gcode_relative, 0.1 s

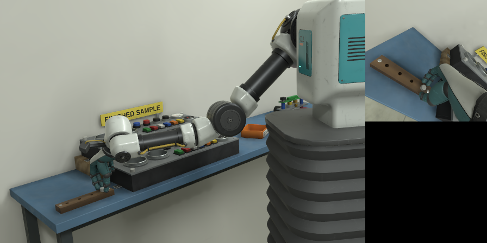R 628 -235 33, 0 0 -100, 58 -82 0, 23, tips 15 28 125, 24 66 126, 6 66 125, -10 41 66, -21 39 60. Base. Camera 455 1009 535, -7 -97 -24, -99 9 -6

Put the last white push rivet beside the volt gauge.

G91 G1 X0.0 Y0.0 Z0.0 A0.0 B0.0 C0.0 S12.6
M100 (thumb) 0.1 3.0 0.0
M100 (index) 0.0 -3.0 0.0
M100 (middle) 0.0 -2.6 0.0
